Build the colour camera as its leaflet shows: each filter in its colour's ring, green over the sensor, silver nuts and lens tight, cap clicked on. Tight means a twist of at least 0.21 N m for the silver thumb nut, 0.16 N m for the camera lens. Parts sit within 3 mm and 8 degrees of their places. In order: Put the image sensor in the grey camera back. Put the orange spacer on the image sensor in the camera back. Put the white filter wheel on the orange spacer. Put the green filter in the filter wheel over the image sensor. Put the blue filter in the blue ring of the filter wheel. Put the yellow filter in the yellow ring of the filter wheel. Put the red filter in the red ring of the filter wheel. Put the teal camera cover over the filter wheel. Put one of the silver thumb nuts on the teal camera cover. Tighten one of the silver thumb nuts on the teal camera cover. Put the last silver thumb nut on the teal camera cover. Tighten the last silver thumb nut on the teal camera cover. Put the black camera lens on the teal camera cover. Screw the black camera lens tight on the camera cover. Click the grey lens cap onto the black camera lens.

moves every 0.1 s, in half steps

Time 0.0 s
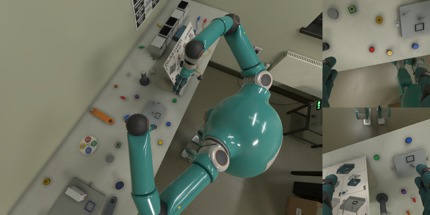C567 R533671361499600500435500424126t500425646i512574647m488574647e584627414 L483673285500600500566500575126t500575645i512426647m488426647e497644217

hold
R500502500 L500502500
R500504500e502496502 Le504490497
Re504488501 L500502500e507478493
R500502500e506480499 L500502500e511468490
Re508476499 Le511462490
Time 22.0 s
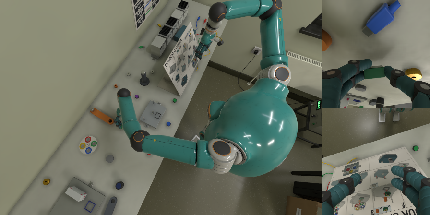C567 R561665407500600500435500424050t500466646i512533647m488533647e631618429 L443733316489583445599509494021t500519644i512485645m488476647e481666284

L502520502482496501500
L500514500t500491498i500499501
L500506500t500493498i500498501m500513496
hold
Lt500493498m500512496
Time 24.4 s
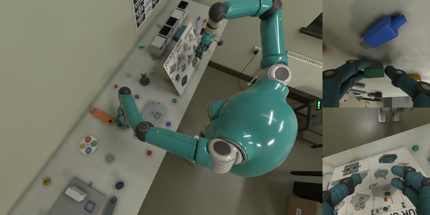C567 R561665407500600500435500424050t500466646i512533647m488533647e631618429 L443737317490578439599509495029t500523645i512481646m488473647e484669292

Lt500511500i500486500m500492499
Lt500509500m500495499
L500498500m500498500
hold
Lt500501500
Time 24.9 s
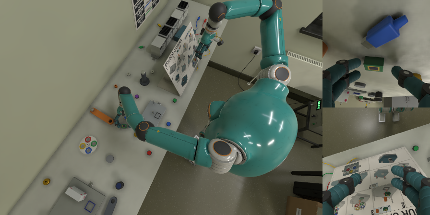C567 R561665407500600500435500424050t500466646i512533647m488533647e631618429 L443737318490578439599509495051t500535645i512467646m488466647e485669292

hold
Li500499501
L500500500502500500500
L500496500510498499500t500496500i500503500m500503500
L500492498518498498500t500499500i500502500m500502500
L499488496530498496500t500495499i500504499m500504499
L499488496539498492500t500501500i500501500m500501500
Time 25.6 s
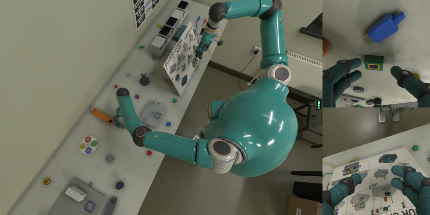C567 R561665407500600500435500424050t500466646i512533647m488533647e631618429 L443735318492586450600508497047t500532645i512468646m488468646e481666283

L499488494543498492500t500501500
L499488494543498492500
L495490495543498492500i500499500
L493494495541498492500i500500501
L495498495534498495500t500496500i500503500m500503500
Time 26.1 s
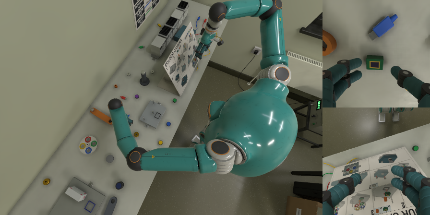C567 R561665407500600500435500424050t500466646i512533647m488533647e631618429 L442733317498599488600502501047t500533645i512468647m488468647e478663260

L495500497524498497500t500498500i500502500m500502500
L498500498514500498500t500496499i500504499m500504499
Lt500500501i500501500m500501500
Li500499500m500499500
Li500499500
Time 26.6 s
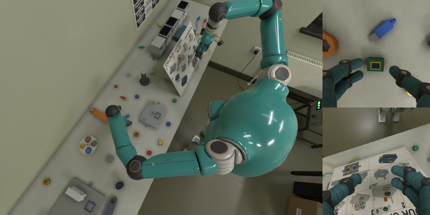C567 R561665407500600500435500424050t500466646i512533647m488533647e631618429 L441733317500600500600500501043t500531646i512471646m488471646e479663254

L498504500t500501500m500499500
L498514500500498500500
L500524500
L500522498
L500516498
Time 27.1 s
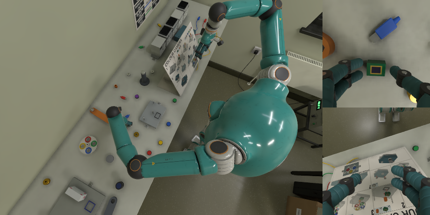C567 R561665407500600500435500424050t500466646i512533647m488533647e631618429 L441737317500600500600500502044t500531646i512470646m488470646e479665254

L500510500
hold
hold
Lt500495500i500504500m500504500
Lt500489500i500511500m500511500
Lt500496499i500503500m500502500
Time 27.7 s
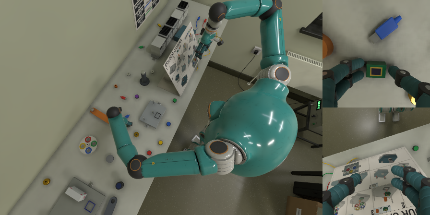C567 R561665407500600500435500424050t500466646i512533647m488533647e631618429 L441738317500600500600500502035t500527646i512474646m488474646e479665255

Lt500497500i500502500m500502500
Lt500499500i500501500
Lt500493498i500505499m500505499
Lt500489497i500509498m500509498
Lt500487495i500510497m500511497
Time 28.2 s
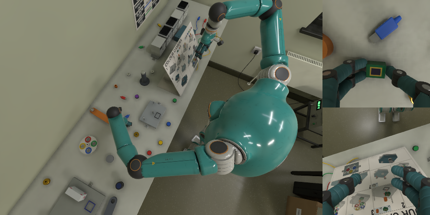C567 R561665407500600500435500424050t500466646i512533647m488533647e631618429 L441738317500600500600500502028t500522645i512477646m488477646e479665255

Lt500488496i500510497
Lt500488496i500510497
hold
hold
L515472504500496498500
L532442510500488498500
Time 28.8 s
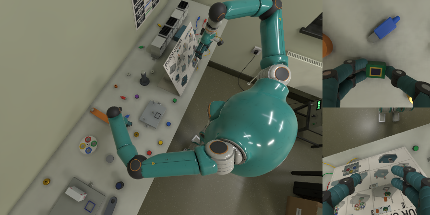C567 R561665407500600500435500424050t500466646i512533647m488533647e631618429 L443736317500600500600500503027t500522645i512478646m488477646e479664254

L551422515500472500500
L570416521498458500500
L580416523498452500500
L586424526500448498500
L597440529500448498500
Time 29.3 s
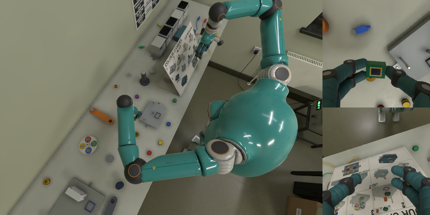C567 R561665407500600500435500424050t500466646i512533647m488533647e631618429 L462714323500600500591500540027t500522645i512478646m488477646e479655251

L603454532500448498500
L610476533500450498500
L612500533500450498500
L601534528500448498500
L584560525500450498500
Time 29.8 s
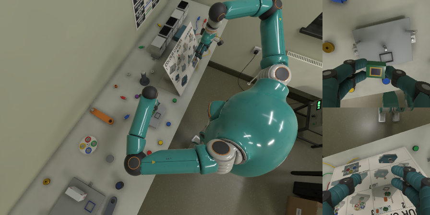C567 R561665407500600500435500424050t500466646i512533647m488533647e631618429 L491711332500600500562500578027t500522645i512478646m488477646e478657259

L553568515500462498500
L525558507500474500500
L508534503500486500500
hold
hold
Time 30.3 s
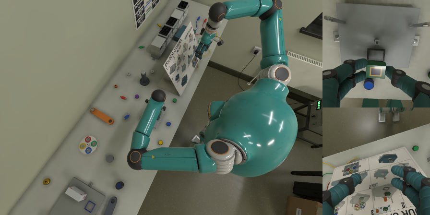C567 R561664407500600500435500424050t500466646i512533647m488533647e631618429 L499723334500600500544500590027t500522645i512478646m488477646e479665263

hold
L492512503
L489524506498498502500
L489530506
L492528503498498502500
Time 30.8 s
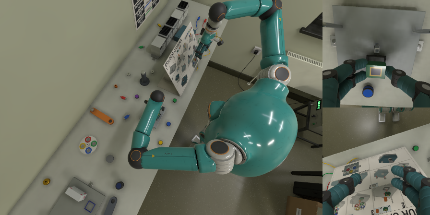C567 R561665407500600500435500424050t500466646i512533647m488533647e631618429 L496728335499600499543501590027t500522645i512478646m488477646e479667264

L496522501
L500516500
L500510500
L500508500
L500506500
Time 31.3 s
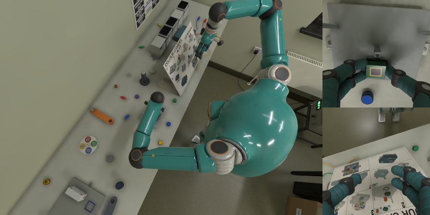C567 R561664407500600500435500424050t500466646i512533647m488533647e631618429 L496731335499600499542502591027t500522645i512478646m488477646e479669264

L500506500
hold
hold
hold
Lt500491498i500508498m500507498
Lt500497499i500503499m500503499
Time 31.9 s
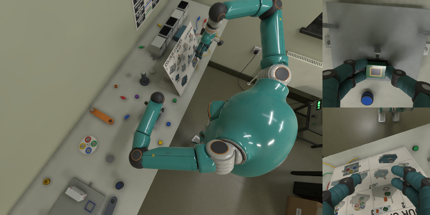C567 R561665407500600500435500424050t500466646i512533647m488533647e631618429 L496732335499600499542502591027t500522645i512478646m488477646e480669264

L500500500t500501500i500499500m500499500
Lt500502500i500498500m500498500
Lt500503500i500497500m500496500
Li500497500
Lt500502500m500498500
Lt500502500i500498500
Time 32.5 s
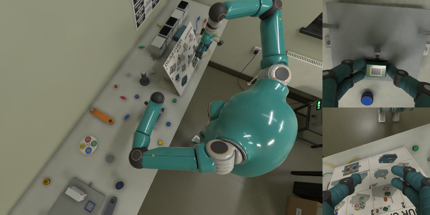C567 R561665407500600500435500424050t500466646i512533647m488533647e631618429 L496732335499600499542502591036t500527645i512474646m488473646e479669264

Lt500502500
Lm500499500
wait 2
L500488500
L498476502
L487460510500508500500
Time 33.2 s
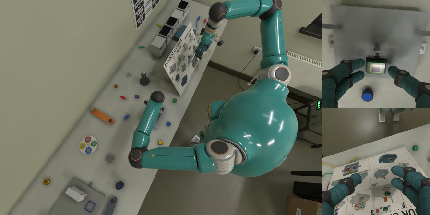C567 R561665407500600500435500424050t500466646i512533647m488533647e631618429 L496728336499600499543502590038t500528645i512473646m488473646e479668264

L471448520500518498500
L449440537502534498500
L432440550502548498500t500496500i500504500m500503500
L438450547500544498500t500495500m500504500
L456466534500532500500i500504500
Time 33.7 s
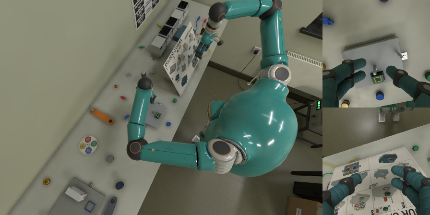C567 R561665407500600500435500424050t500466646i512533647m488533647e631618429 L481713346501600499571500571031t500524645i512476646m488475646e478660272

L476482517500516502500t500499500i500501500m500500501
Lt500495499i500504500m500503500
Lt500498500i500501500m500501500
Lt500494498i500504499m500505499
Lt500502500i500499500m500501500 B501500500
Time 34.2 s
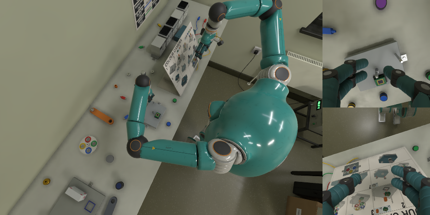C567 R561665407500600500435500424050t500466646i512533647m488533647e631618429 L479712348500600500574500567023t500520644i512479646m488478646e478658274

Lt500503501 B507500500
B519501500
B533502501
B545502501
B553503501
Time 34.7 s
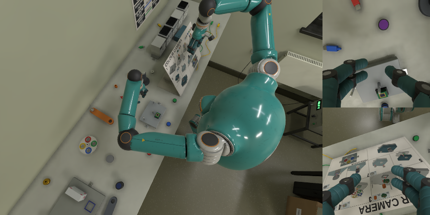C567 R548665417500600500435500424050t500466646i512533647m488533647e621618437 L467712357500600500574500568028t500523646i512478646m488478646e468658282

B558503501
B560503501
B559503501
B554503501
B546502501
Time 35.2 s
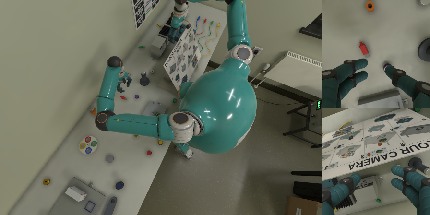C567 R522665437500600500435500424050t500466646i512533647m488533647e595618457 L440712377500600499573500568028t500523646i512478646m488478646e442658301

L504498497500502500500 B536502501
B524501501
B511500501
hold
hold
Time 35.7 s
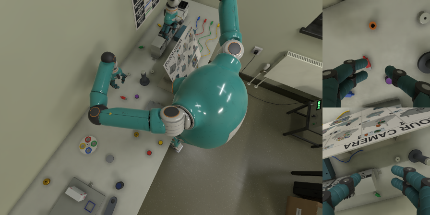C567 R515665442500600500435500424050t500466646i512533647m488533647e585618464 L434712381500600499574500568028t500523646i512478646m488478646e433658308

hold
hold
hold
hold
hold
